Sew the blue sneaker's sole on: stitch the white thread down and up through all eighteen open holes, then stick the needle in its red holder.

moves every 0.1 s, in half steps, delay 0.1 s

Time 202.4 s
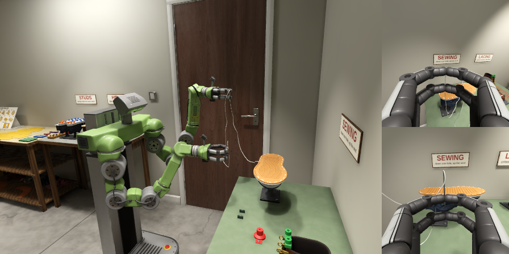C514 R541603516595500468468500405000t518493630i518505631m482507630r482495630e437665528 L552544566575512435434497425000t518506632i518495632m482494633r482505633e486612609

L501614506540504530500
L504608498541504532500m500509494
L505604496539504533500t500499497i500503496m500504495r500496495
R500500500 L505598496537504532500t500507499i500493498m500493497r500507497
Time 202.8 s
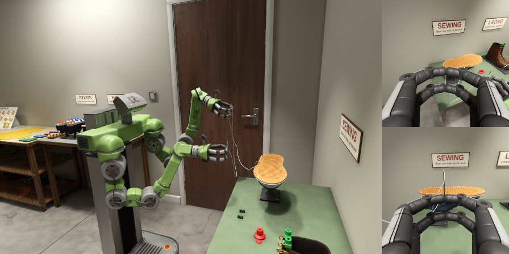C514 R541603516595500468468500405000t518493630i518505631m482507630r482495630e437665528 L553573568565549442432504427000t518507631i518495632m482494633r482505633e486614606

R508502503e502498499 L504582498532504527500t500513500i500486499m500487498r500514498e513502481
R522508510 L501564502524506520500t500512500i500485500m500486499r500514499e509502487
R548518522 L501542506514506511500i500490500m500491500r500509500
R569528530 L501526511503506505500t500496500i500502500m500502500r500498500
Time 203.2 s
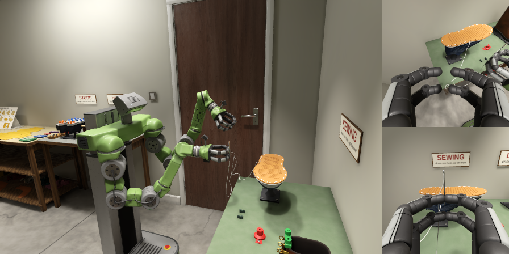C514 R545604517595500468468500405000t518493630i518505631m482507630r482495630e439664529 L553587568555567450429506430021t518519631i518482631m482482630r482518630e486615604

R571528531 L500508520484512490500t500494500
R560522525 L501498522467520476500
R534512517 L502494499452528467500
R511504506 L504498465446536468500
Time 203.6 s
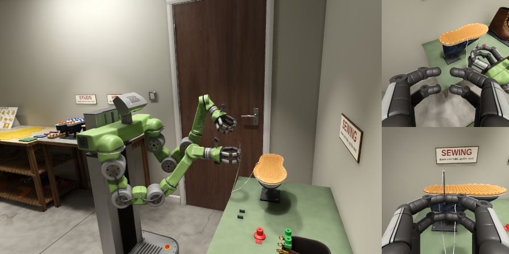C514 R560610524595500468468500405000t518493630i518505631m482507630r482495630e445662532 L554589570554547431420503440012t518514631i518486631m482485630r482515630e490630613

L508510426447540471500
L512518396452542478500
L511520385460540485500
R497498499 L511518389467534491500
